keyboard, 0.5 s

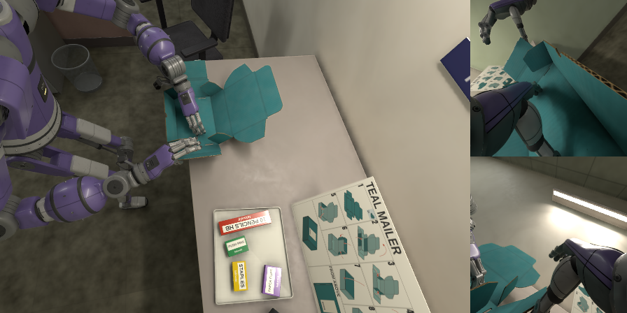R -94 666 315, 74 52 41, 46 -85 25, 96, tips 16 -16 122, 21 106 124, 4 106 125, -13 107 121. L -92 813 542, 34 94 6, -23 2 97, 96, tips 15 37 105, 20 -130 107, 4 -131 108, -12 -131 104. Base. Camera 810, 8 91 41, 100 -9 0

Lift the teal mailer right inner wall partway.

R> d1 r27 w82 k4 e9 j10 thumb -1 4 0 L> index 1 0 0
